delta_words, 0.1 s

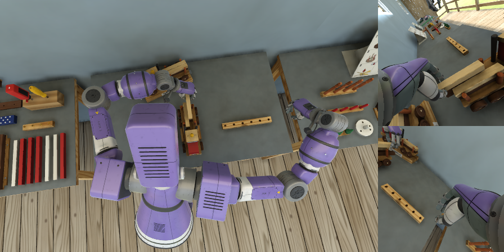R 472 944 299, 0 100 0, -35 0 94, 15, tips 15 32 125, 24 62 126, 6 61 125, -10 41 66. L -12 1046 423, 0 100 0, -99 0 -14, 16, tips 15 -32 124, 24 -62 125, 6 -63 125, -10 -43 56. Base. Camera 1181, 0 97 25, 100 0 0

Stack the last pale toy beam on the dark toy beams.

R open 1m500500500r500500500 L right 1 down 3 away 1 tipnear 1 ccw 1 tipright 1 close 15t502481493i498510496m500510496r500501501 B500500500
